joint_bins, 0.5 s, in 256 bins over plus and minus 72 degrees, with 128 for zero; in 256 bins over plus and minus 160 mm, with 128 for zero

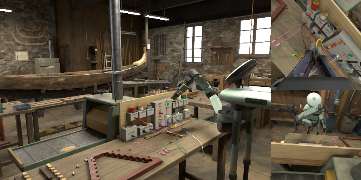R joints 47 118 -39 112 105 -99 29, 599 164 361, 58 26 -78, 69 -66 29, 3. Torso joints 588. Base. Camera -392 1554 698, 71 -68 -16, -70 -72 -2

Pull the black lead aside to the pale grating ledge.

128 128 129 128 128 128 128 1 128 128 128 128
